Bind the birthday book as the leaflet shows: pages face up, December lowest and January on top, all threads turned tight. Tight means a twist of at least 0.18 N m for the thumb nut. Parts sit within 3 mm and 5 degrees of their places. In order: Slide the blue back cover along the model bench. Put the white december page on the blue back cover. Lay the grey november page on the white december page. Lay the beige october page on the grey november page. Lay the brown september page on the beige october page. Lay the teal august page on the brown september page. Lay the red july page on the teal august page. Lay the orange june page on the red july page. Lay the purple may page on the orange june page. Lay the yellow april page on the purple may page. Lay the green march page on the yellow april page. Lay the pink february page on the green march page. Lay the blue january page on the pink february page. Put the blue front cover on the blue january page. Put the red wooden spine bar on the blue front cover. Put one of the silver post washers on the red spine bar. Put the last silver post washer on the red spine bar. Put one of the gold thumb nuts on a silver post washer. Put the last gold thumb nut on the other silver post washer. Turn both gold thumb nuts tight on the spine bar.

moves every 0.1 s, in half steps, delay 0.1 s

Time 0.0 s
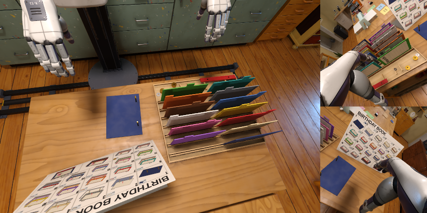C566 R443585326500600500520500402096t515488623i521606624m504606625r487607622l472604602e356554341 L548591372500600500480500598096t515512623i521394624m504394625r487393622l472396602e553590463

hold
B500504495
B500516484
B500531468
B499545454
B498554444
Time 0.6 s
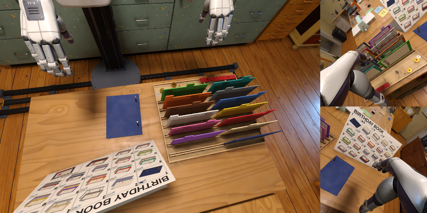C566 R442585326500600500514500401096t515488623i521606624m504606625r487607622l472604602e357554345 L550591366501600500486500599096t515512623i521394624m504394625r487393622l472396602e560590458

B496560439
B493558440
B491552445
B491541456
B493527470
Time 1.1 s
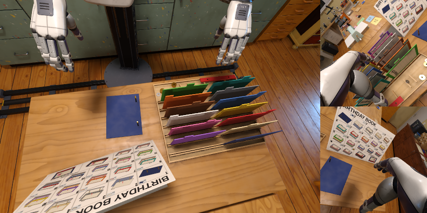C566 R445585330500600500493500400096t515488623i521606624m504606625r487607622l472604602e365554366 L559592347500600500507500600096t515512623i521394624m504394625r487393622l472396602e586590434

B497511487
hold
hold
hold
hold
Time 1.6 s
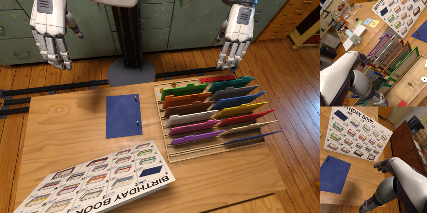C566 R444585331500600500489500401096t515488623i521606624m504606625r487607622l472604602e367554372 L558591344500600500511500599096t515512623i521394624m504394625r487393622l472396602e592590428

hold
hold
hold
hold
R502500502500500498500
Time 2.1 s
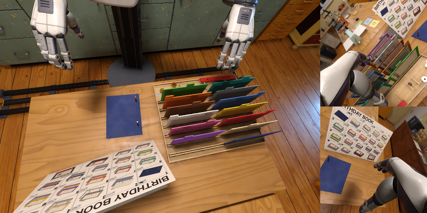C566 R444585331500600500489500401096t515488623i521606624m504606625r487607622l472604602e367554372 L559591344500600500511500599096t515512623i521394624m504394625r487393622l472396602e591590429

R508504503501500494500
R516510505505502488500
R523516506508504481500e500512498
R533518511512506473500e496508500
R542520516515508465500e492514501
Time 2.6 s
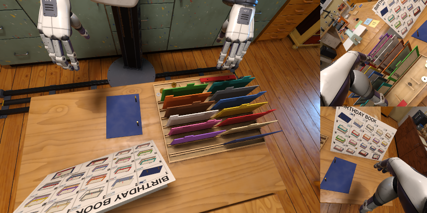C566 R449587332510599504488505401096t515488623i521606624m504606625r487607622l472604602e367556371 L559592344500600500511500599096t515512623i521394624m504394625r487393622l472396602e592590428

R550522522518510458500e494526499
R556520525524512452500e494530499
R563516529531516445500e488532501
R567510534537520439500e490536501
R570502538544526436500e490542501
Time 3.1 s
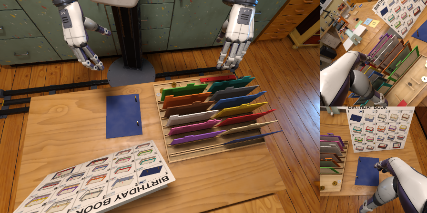C566 R464592339550584520484532407096t515488623i521606624m504606625r487607622l472604602e365562371 L559592344500600500511500599096t515512623i521394624m504394625r487393622l472396602e592590428

R570492540552530431500e488546503
R568482538562532428500e486544505
R561470535572534427500e485548507
R553458527582538426500e491550507
R542450516590538428500e491554509
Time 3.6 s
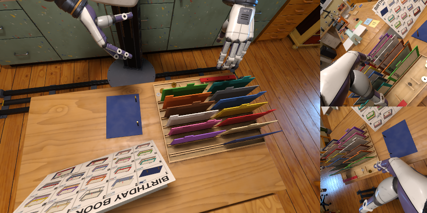C566 R483585349593524529497581442096t515488623i521606624m504606625r487607622l472604602e362573372 L559592344500600500511500599096t515512623i521394624m504394625r487393622l472396602e591590429

R531444505600538427500e485558513
R515442491608538428500e487558515
R502444478616536427500e487558517
R493444464620530427500e491556517
R490446455628526424500e503550512
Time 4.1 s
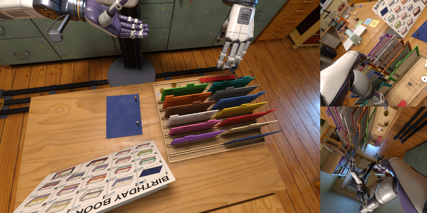C566 R488568346588455482548585522096t515488623i521606624m504606625r487607622l472604602e359586375 L559591344500600500511500599096t515512623i521394624m504394625r487393622l472396602e592590428

R491450447630520422500e514544505
R497454444628512422500
R501462440628508422500
R504476437626504423500e547524488
R509496439624504425500e551524487
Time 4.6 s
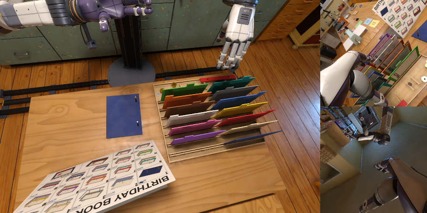C566 R485557329551469420580482558096t515488623i521606624m504606625r487607622l472604602e364595375 L559592344500600500511500599096t515512623i521394624m504394625r487393622l472396602e592590428

R511514443620504425500e553522487
R512532449616506427500e551518489
R512546457612508432500e549518492
R511560469609510436500e548518494
R510574479601514443500e544514494
